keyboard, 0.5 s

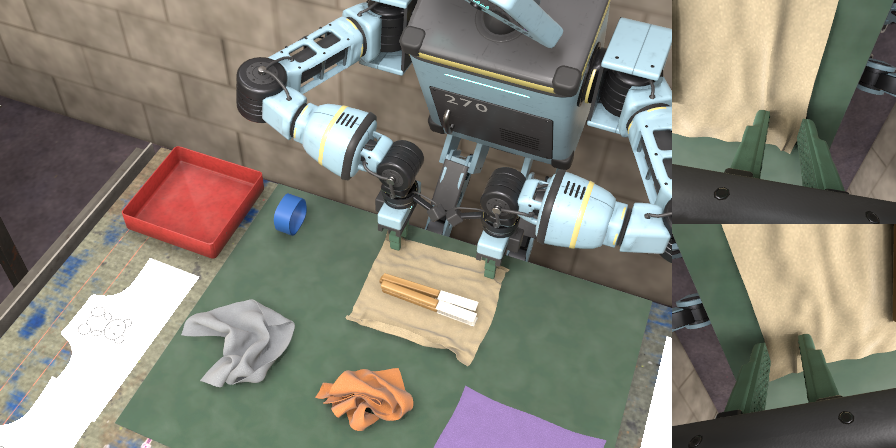R 84 1283 1076, 1 100 1, -42 2 -91, 27. L 263 1285 1001, 1 100 1, 41 -1 91, 27. Base. Camera 2158, -3 75 66, 100 3 0

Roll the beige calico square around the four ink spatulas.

R> f7 x1 L> a1 f7 x3
